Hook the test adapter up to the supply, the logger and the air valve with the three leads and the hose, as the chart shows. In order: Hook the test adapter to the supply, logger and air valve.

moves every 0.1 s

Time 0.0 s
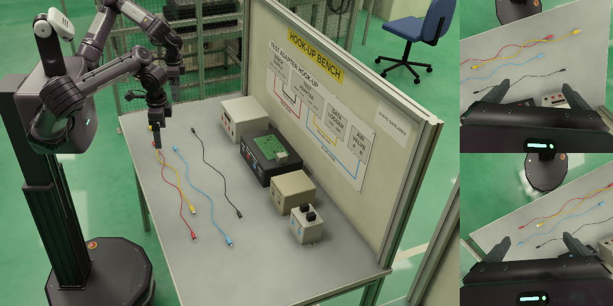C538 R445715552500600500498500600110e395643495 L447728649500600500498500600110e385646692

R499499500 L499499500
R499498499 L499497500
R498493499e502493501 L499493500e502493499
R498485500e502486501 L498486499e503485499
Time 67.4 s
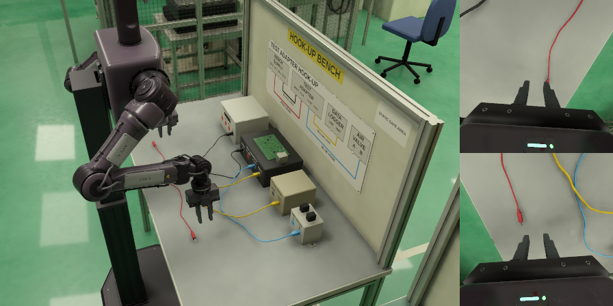C538 R482786523508598481593500537029e406707485 L429786654491598519410500456029e350711642

hold
L500500500
R500500499
R501500499
hold
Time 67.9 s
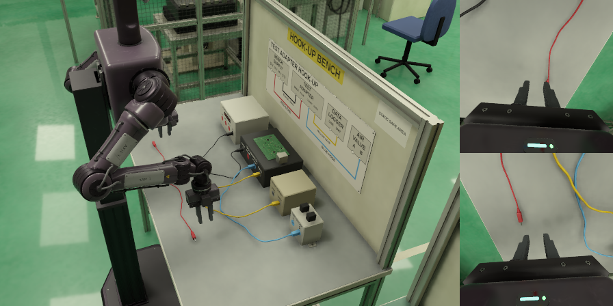C538 R482786523508598481593500537029e406707486 L429786654491598519410500456029e350711642

hold
hold
B496502500
B486509500
R498500500 B474517500
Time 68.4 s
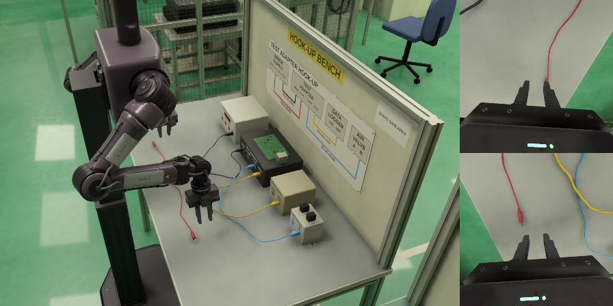C538 R482787523507598481593500537029e403708486 L429786654491598519410500456029e347711643

B467522500
B469520500
B480513500
hold
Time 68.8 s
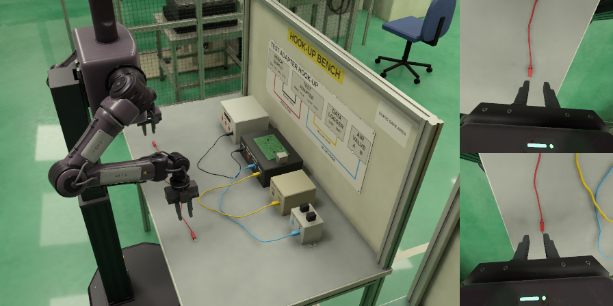C538 R463786527509598481593499537029e388707489 L410786658492598519410501456029e332711646

hold
hold
hold
hold
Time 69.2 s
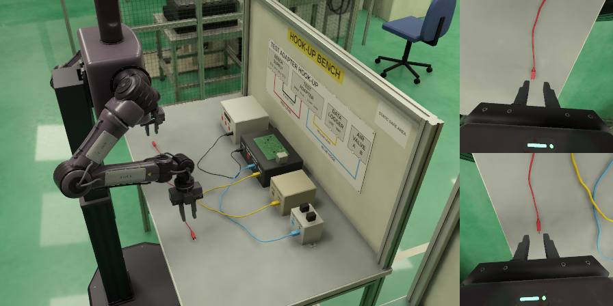C538 R467787526507598481593500537029e389708489 L414786657490598519410500456029e333711646

hold
hold
hold
hold
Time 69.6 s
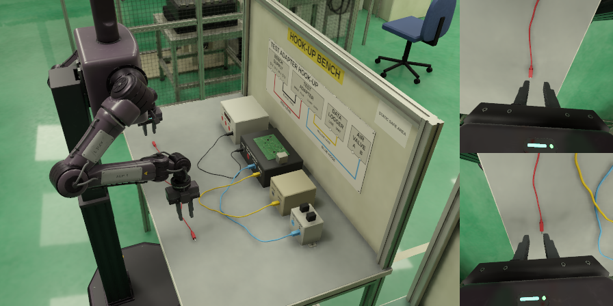C538 R465786526508598481593500537029e389707489 L412786657491598519410501456029e333711646

hold
R502500501 L502500500
R503500502 L503500501
R506501503 L505501503
